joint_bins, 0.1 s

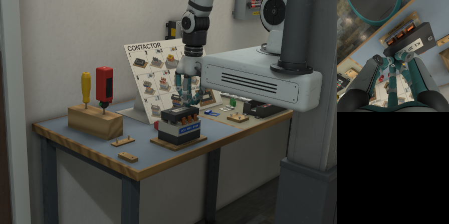R joints 8 25 138 0 17 -8, 402 -45 129, 0 0 -100, 100 0 0, 1, tips 0 -9 146, 20 -7 149, 5 6 146, -5 6 146, -19 -6 149. Torso joints 784. Base. Camera -519 1077 548, 64 -71 -30, -73 -68 4

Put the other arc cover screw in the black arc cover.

128 128 128 128 128 128 0 128 128 128 128 128 128 128 128 128 128 128 128 128 128 128 128 128 128 128
